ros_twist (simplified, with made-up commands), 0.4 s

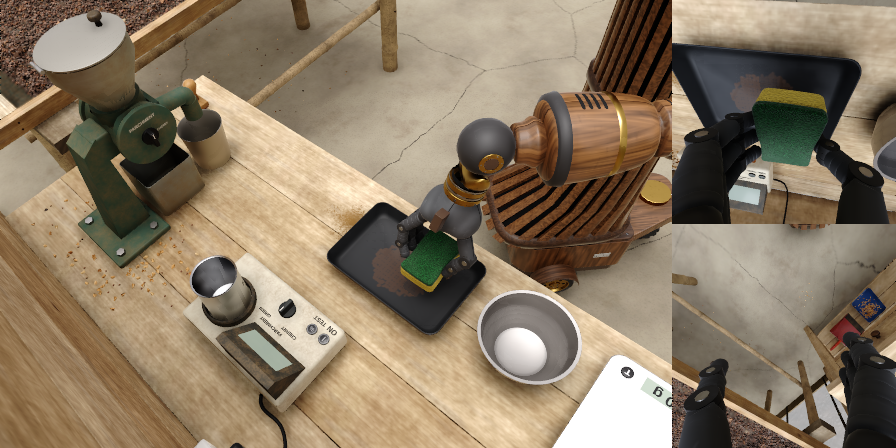R 700 -236 237, 0 0 -100, 0 100 0, 126, tips 0 -75 145, 23 74 147, 0 74 147, -23 74 147. L 511 579 94, 30 13 -94, -69 72 -12, 54, tips 0 38 145, 23 -34 147, 0 -34 147, -23 -33 147. Camera 599 1013 841, 7 -57 -82, -99 4 -12

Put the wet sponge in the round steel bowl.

right_twist: {linear: {x: 0.003, y: 0.001, z: 0.014}, angular: {x: 0.00, y: 0.00, z: 0.00}}
right_gripper: {position: 0.126}
right_thumb: {thumb_x: 0.000, thumb_y: 0.000, thumb_z: 0.000}
right_index: {index_x: 0.000, index_y: 0.000, index_z: 0.000}
right_middle: {middle_x: 0.000, middle_y: 0.000, middle_z: 0.000}
right_ring: {ring_x: 0.000, ring_y: 0.000, ring_z: 0.000}
left_twist: {linear: {x: -0.002, y: 0.002, z: 0.013}, angular: {x: 0.00, y: 0.00, z: 0.00}}
left_gripper: {position: 0.039}
left_thumb: {thumb_x: 0.000, thumb_y: 0.000, thumb_z: 0.000}
left_index: {index_x: 0.000, index_y: 0.000, index_z: 0.000}
left_middle: {middle_x: 0.000, middle_y: 0.000, middle_z: 0.000}
left_ring: {ring_x: 0.000, ring_y: 0.000, ring_z: 0.000}
